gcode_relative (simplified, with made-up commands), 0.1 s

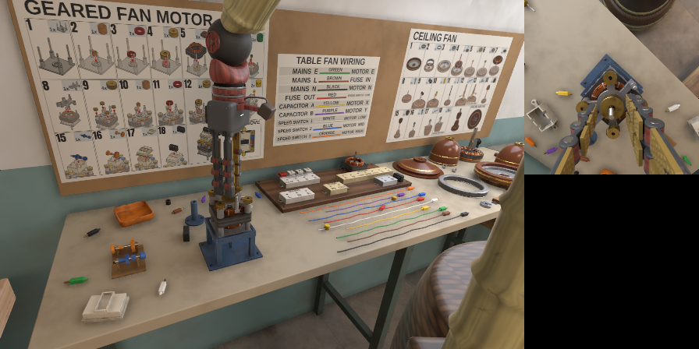R 393 433 185, 0 0 -100, -94 35 0, 40. Camera -174 368 459, 91 -1 -41, 1 -100 4

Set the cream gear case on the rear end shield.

G91 G1 X0.6 Y0.6 Z14.3 A0.0 B0.0 C0.5 S57.6
